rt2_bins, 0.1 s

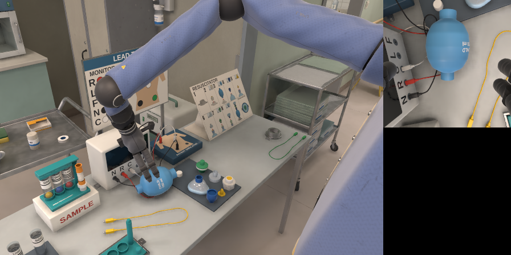R 786 78 197, 10 -36 -93, -95 26 -20, 136, tips 0 -80 177, 15 78 178, -15 78 178. Base. Camera 31 584 862, 61 -61 -50, -69 -72 2

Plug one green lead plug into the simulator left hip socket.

0 128 128 128 126 129 129 27 128 128 128 128 128 128 128 128 128 128 128 128
